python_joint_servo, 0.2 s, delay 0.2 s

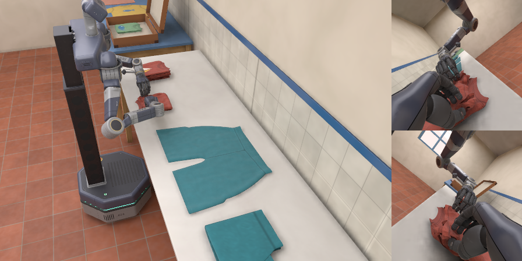R joints 97 55 -118 109 119 -64 -92, 279 -111 43, 0 53 -85, -4 85 53, 15, tips 15 32 124, 21 62 125, 4 62 125, -12 62 122, -27 63 110. L joints 92 46 -120 113 106 -58 -82, 277 48 42, 0 -53 -85, 4 85 -53, 15, tips 15 -31 124, 21 -62 125, 4 -62 125, -13 -62 122, -28 -64 109. Torso joints 542. Base. Camera -24 -1840 1226, 26 74 -62, 95 -33 1
right.servo_j([1.686, 0.960, -2.054, 1.906, 2.072, -1.120, -1.614])
right.gripper.move(0.015)
right.move_thumb(0.015, 0.032, 0.124)
right.move_index(0.021, 0.062, 0.125)
right.move_middle(0.004, 0.062, 0.125)
right.move_ring(-0.012, 0.062, 0.122)
right.move_little(-0.027, 0.063, 0.110)
left.servo_j([1.609, 0.811, -2.090, 1.967, 1.858, -1.007, -1.433])
left.gripper.move(0.015)
left.move_thumb(0.015, -0.031, 0.124)
left.move_index(0.021, -0.062, 0.125)
left.move_middle(0.004, -0.062, 0.125)
left.move_ring(-0.013, -0.062, 0.122)
left.move_little(-0.028, -0.064, 0.109)
torso.move(0.542)
base.move(0.000, 0.000, 0.000)

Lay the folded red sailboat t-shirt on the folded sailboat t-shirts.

right.servo_j([1.700, 0.995, -2.032, 1.921, 2.072, -1.138, -1.595])
right.gripper.move(0.027)
right.move_thumb(0.015, 0.026, 0.124)
right.move_index(0.021, 0.067, 0.125)
right.move_middle(0.004, 0.068, 0.125)
right.move_ring(-0.012, 0.069, 0.122)
right.move_little(-0.027, 0.070, 0.110)
left.servo_j([1.615, 0.848, -2.063, 1.987, 1.860, -1.028, -1.409])
left.gripper.move(0.027)
left.move_thumb(0.015, -0.026, 0.124)
left.move_index(0.021, -0.068, 0.125)
left.move_middle(0.004, -0.067, 0.125)
left.move_ring(-0.013, -0.069, 0.122)
left.move_little(-0.028, -0.071, 0.109)
